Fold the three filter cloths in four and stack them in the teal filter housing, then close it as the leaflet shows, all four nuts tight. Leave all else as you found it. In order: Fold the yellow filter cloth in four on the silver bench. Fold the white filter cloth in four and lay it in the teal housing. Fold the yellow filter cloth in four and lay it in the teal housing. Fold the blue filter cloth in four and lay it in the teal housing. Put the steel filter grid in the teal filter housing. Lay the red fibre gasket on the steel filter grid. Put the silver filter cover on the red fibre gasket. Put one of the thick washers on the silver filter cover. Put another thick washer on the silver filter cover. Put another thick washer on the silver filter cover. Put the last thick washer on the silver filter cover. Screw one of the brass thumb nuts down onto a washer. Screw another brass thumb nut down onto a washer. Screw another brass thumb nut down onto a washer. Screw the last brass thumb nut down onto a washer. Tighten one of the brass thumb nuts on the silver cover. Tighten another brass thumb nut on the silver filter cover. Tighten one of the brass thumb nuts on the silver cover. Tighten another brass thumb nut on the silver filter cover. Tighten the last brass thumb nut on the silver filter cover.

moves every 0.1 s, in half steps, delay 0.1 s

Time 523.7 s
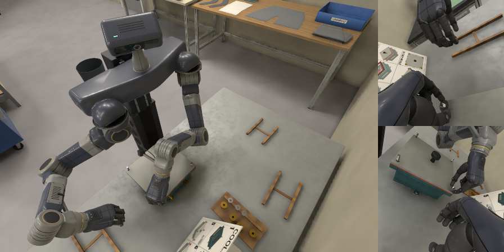C550 R415695303499600500586501551040t515519624i521574626m504574625r487575622l472576609e357672345 L456701324500600500541500591008t516469624i516436625m507455564r490458557l478459552e501697398

Lt500497499i500503499
Lt499500500i500501500
Lt500501500i500498500
Lt500503500i500497500
Lt500504500i500496500
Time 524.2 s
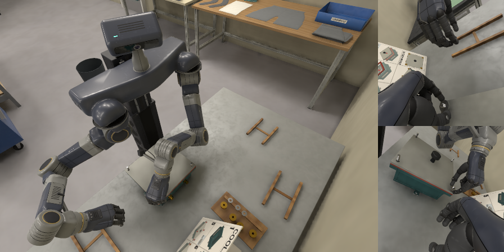C550 R415695303500600500586501551040t515519624i521574626m504574625r487575622l472576609e357672345 L456701324500600500541500591011t516471624i515435625m507455564r490458557l478459552e501697398

Lt500505500i500495500m500500502r500500502l500500502
Lt500505501i500496500m500501506r500502503l500501504
Li500497500m500501507r500503504
Lm499500506r500501503l500500503
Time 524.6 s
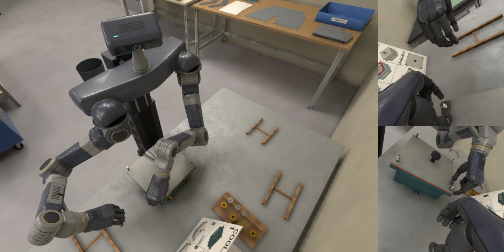C550 R415695303500600500586501551040t515519624i521574626m504574625r487575622l472576609e357672345 L456701324500600500541500591018t516476624i515430625m507456568r490459560l478460555e501697398

Lt500501500m499500504r500500502l501500502
Lr500500502
Lm500500502r500501503l500500502
Lt499500500r500500502l500500502
Lr500500502
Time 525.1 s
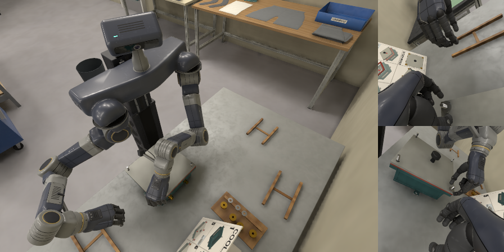C550 R415695303500600500586501551040t515519624i521574626m504574625r487575622l472576609e357672345 L456701324500600500541500591020t516478624i516428626m506457573r490460564l478460558e501697398

Ll501501501
Lr500500501
hold
L500490504
L500472504
L502456504
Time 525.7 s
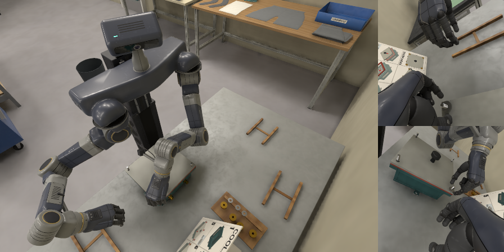C550 R415695303499600500586501551040t515519624i521574626m504574625r487575622l472576609e357672345 L456699324500600500540500591020t515478624i516428626m506456574r490460566l479461560e501697397

L506450504
L528448509
L563454516500500502500
R500498504 L585468521
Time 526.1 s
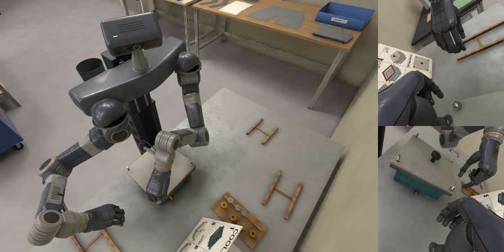C550 R414695303500600500586501551040t515519624i521574626m504574625r487575622l472576609e357672345 L459690324500600500540500591020t515478624i516428626m506456574r490460566l479461560e501692393

L589486520
L587498521
L589500520
L593500520500502500500
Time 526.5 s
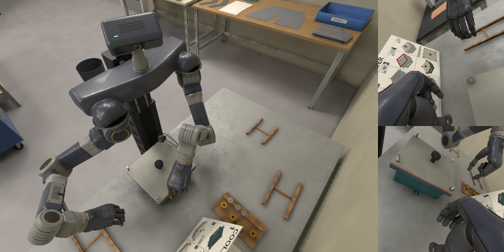C550 R415695303499600500586501551040t515519624i521574626m504574625r487575622l472576609e357672345 L480686329499600500540501591020t515478624i516428626m506456574r490460566l479461560e510694396

L593500518
L591500514500502498500
L590500508500502498500
L586502503500504500500
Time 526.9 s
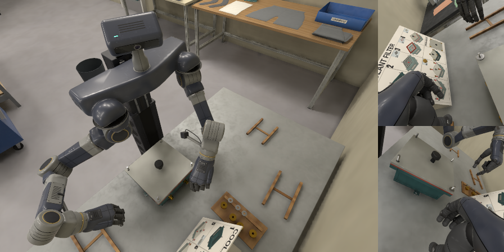C550 R415695303500600500586501551040t515519624i521574626m504574625r487575622l472576609e357672345 L500686331500600500542501591020t515478624i516428626m506456574r490460566l479461560e518695401

L580502495
L577506485500502500500
L581512475500502500500
L583524469500504498500
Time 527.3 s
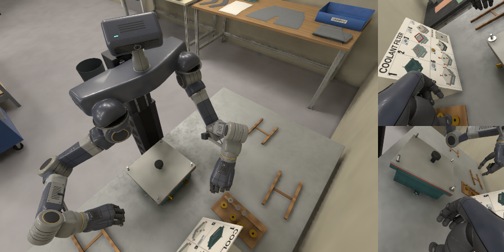C550 R415695303500600500586501551040t515519624i521574626m504574625r487575622l472576609e357672345 L518688329499600500544500590020t515478624i516428626m506456574r490460566l479461560e525693402

L585532463500504498500
L583540461500504500500
L575546463498504500500
L561552468
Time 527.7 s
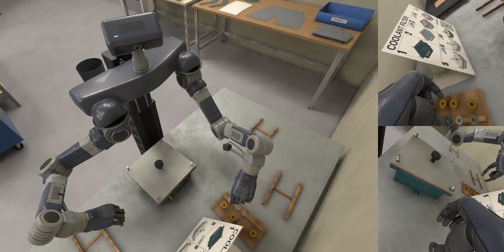C550 R415695303500600500586501551040t515519624i521574626m504574625r487575622l472576609e357672345 L537696320499600501547500588020t515478624i516428626m506456574r490460566l479461560e530687401

L545556474
L531560481498500498500
L518564489
L508560496
